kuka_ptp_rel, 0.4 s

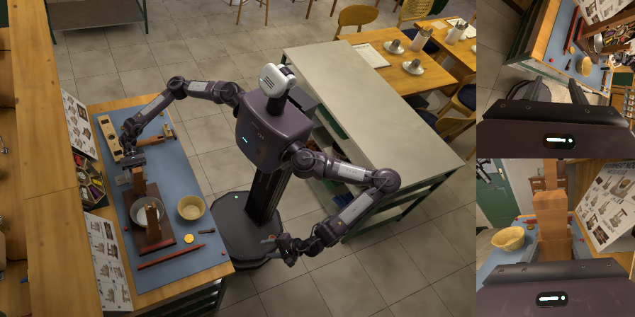R joints 48 63 -69 72 -30 58 -143, 555 -256 159, 27 93 -24, 96 -27 1, 58. L joints 67 126 -93 131 -32 31 -69, 311 349 211, 42 -58 -69, 0 -77 64, 52. Torso joints 739. Base. Camera 867 584 1490, -46 -41 -79, -77 62 13

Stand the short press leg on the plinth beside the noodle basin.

R: PTP_REL {A1 0.88, A2 -1.09, A3 -1.58, A4 -1.48, A5 -0.66, A6 0.25, A7 -0.98}
R: GRIP(47.7)
